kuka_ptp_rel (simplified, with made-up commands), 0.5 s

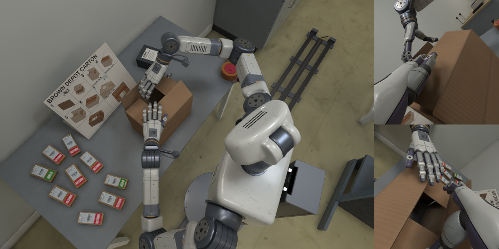R joints 55 62 -47 100 102 -76 -44, 512 -268 264, 1 1 -100, 26 97 2, 96, tips 16 -37 106, 21 129 107, 5 130 109, -13 131 104, -30 124 85. L joints 30 21 -54 116 36 -43 -7, 458 -111 198, 34 -44 -83, -25 81 -53, 29, tips 55 -104 74, 27 -143 97, 5 -153 103, -18 -145 97, -40 -122 85. Torso joints 753. Base. Camera 174 244 1227, 13 -37 -92, -92 -40 3

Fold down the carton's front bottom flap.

R: PTP_REL {A1 -7.30, A2 15.75, A3 3.64, A4 8.75, A5 7.62, A6 2.17, A7 -5.11}
R: SET_thumb({thumb_x -0.9, thumb_y 0.4, thumb_z -0.2})
L: PTP_REL {A1 3.28, A2 -1.33, A3 -0.67, A4 -3.82, A5 4.88, A6 -5.67, A7 1.81}
L: GRIP(25.7)
L: SET_middle({middle_x -0.1, middle_y -2.0, middle_z -1.7})
